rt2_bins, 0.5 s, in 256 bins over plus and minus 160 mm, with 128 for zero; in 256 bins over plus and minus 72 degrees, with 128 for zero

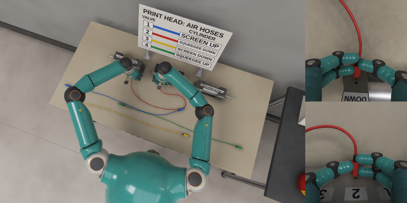R 596 5 38, 1 4 -100, 11 99 4, 4, tips 0 -13 130, 12 7 131, -12 9 131. L 608 183 36, 11 -8 -99, 22 97 -5, 1, tips 0 12 131, 12 -4 130, -12 -10 132. Base. Camera 170 -22 1238, 24 5 -97, 18 -98 -1

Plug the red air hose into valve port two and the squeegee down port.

0 128 128 128 128 128 128 255 128 128 128 128 128 128 128 128 128 126 128 128 128 128 128 255 128 130 131 128 127 129 128 126 130 128 128 128
